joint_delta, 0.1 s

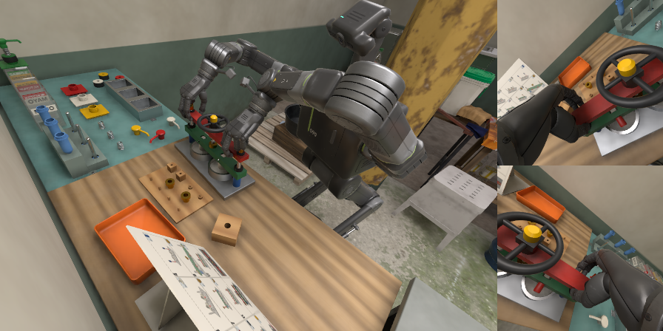R joints 116 76 -90 123 -99 71 -143, 460 -289 157, 0 1 -100, 97 23 0, 30, tips 15 24 124, 24 69 125, 6 69 125, -10 43 56, -22 42 51. L joints 135 3 -103 111 88 -85 119, 404 -59 157, 0 1 -100, -97 -23 0, 30, tips 15 -25 124, 23 -69 125, 6 -69 125, -10 -40 58, -21 -40 53. Torso joints 189. Base. Camera 674 440 605, -41 -62 -67, -88 45 13

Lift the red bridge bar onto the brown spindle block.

R501500500501501501500486t504534487i497481495m499482493r500499500l501500500 L500500500500501499500485t503467487i498516495m500518493r499498498l500499498 B500500500
